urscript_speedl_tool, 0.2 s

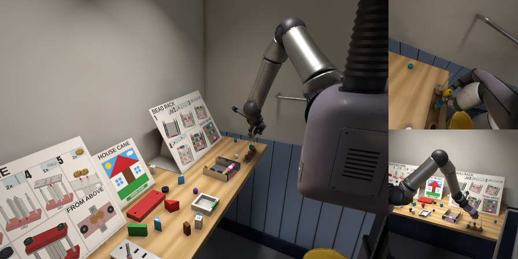R 259 415 972, -19 94 27, 82 0 58, 5, tips 13 26 104, 14 50 105, 6 38 53, -8 36 47. Base. Camera 522, -1 36 93, 100 2 0

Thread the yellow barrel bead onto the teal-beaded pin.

speedl(in_tool([-0.026, -0.002, 0.079, 0.00, 0.00, 0.00]), a=5)
rq_move(255)
set_thumb([0.000, 0.000, 0.000])
set_index([0.000, 0.000, 0.000])
set_middle([0.000, 0.000, 0.000])
set_ring([0.000, 0.000, 0.000])
set_base([0.000, 0.000, 0.00])
